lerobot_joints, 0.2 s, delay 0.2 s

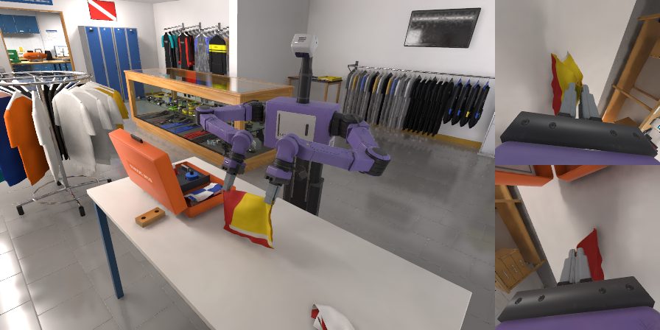R joints 91 41 84 112 -85 -100 30, 528 -132 201, 40 -11 -91, -88 24 -42, 3. L joints 76 36 109 99 -86 -101 -14, 589 98 245, 41 -11 -91, 88 -23 42, 12. Torso joints 826. Base. Camera 1385 456 776, -79 -45 -41, -51 86 2
{"right_j1.pos": 90.9, "right_j2.pos": 41.1, "right_j3.pos": 83.9, "right_j4.pos": 112.1, "right_j5.pos": -85.2, "right_j6.pos": -100.4, "right_j7.pos": 29.7, "right_grip.pos": 3, "left_j1.pos": 76.2, "left_j2.pos": 35.5, "left_j3.pos": 108.6, "left_j4.pos": 98.8, "left_j5.pos": -85.8, "left_j6.pos": -101.4, "left_j7.pos": -14.0, "left_grip.pos": 12, "t1.pos": 826.2, "forward.pos": 0.0, "left.pos": 0.0, "turn_left.pos": 0.0}

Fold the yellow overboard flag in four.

{"right_j1.pos": 90.6, "right_j2.pos": 41.3, "right_j3.pos": 80.6, "right_j4.pos": 119.5, "right_j5.pos": -88.2, "right_j6.pos": -101.6, "right_j7.pos": 38.1, "right_grip.pos": 3, "left_j1.pos": 73.1, "left_j2.pos": 42.1, "left_j3.pos": 107.8, "left_j4.pos": 110.0, "left_j5.pos": -88.5, "left_j6.pos": -100.2, "left_j7.pos": -9.4, "left_grip.pos": 7, "t1.pos": 825.6, "forward.pos": 0.0, "left.pos": 0.0, "turn_left.pos": 0.0}
